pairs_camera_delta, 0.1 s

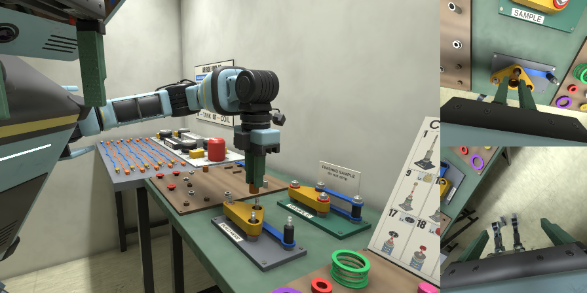R -139 -42 222, 1 98 22, -10 22 -97, 110. L 78 76 604, 0 98 22, 47 19 -86, 21. Base. Camera 317, -1 -98 -22

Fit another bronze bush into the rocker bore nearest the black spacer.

R: position x=+0 y=+0 z=+0 rotation rx=+0.0 ry=+0.0 rz=+0.0 | L: position x=-6 y=+11 z=-44 rotation rx=-0.1 ry=+0.0 rz=-0.1 grip=-21 | base forward=+0 left=+0 turn_left=+0.0
